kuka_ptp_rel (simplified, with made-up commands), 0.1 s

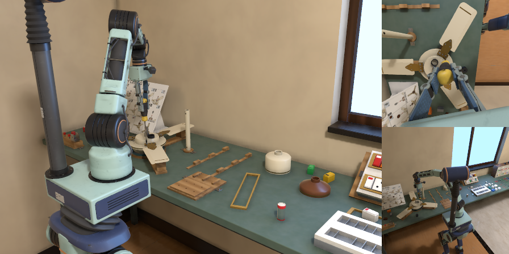R joints -26 27 17 85 -9 70 120, 447 320 254, 1 -2 -100, -97 -25 -1, 31. Torso joints 323. Base. Camera -609 -947 689, 70 65 -31, 67 -74 -3

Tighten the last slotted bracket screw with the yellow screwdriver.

PTP_REL {A1 -1.47, A2 -0.20, A3 -2.53, A4 0.01, A5 1.84, A6 -0.11, A7 11.09}
GRIP(21.4)
